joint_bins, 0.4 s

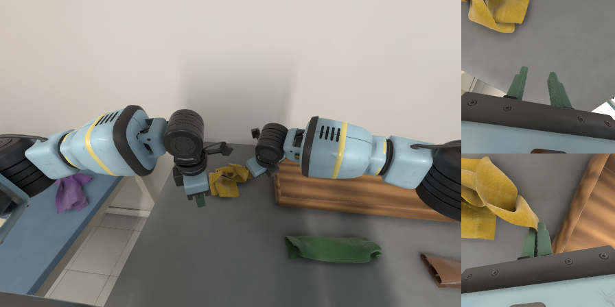R joints 110 17 -100 86 69 -71 36, 587 -45 65, 37 2 -93, 59 -78 22, 2. L joints 103 35 -80 115 83 -97 11, 433 126 121, 4 0 -100, -92 -39 -4, 36. Torso joints 452. Base. Head 7 41. Camera 170 10 515, 74 9 -66, 12 -99 0

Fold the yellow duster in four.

135 137 126 132 146 124 66 7 126 118 128 117 119 129 167 83 128 128 128 128 128 128
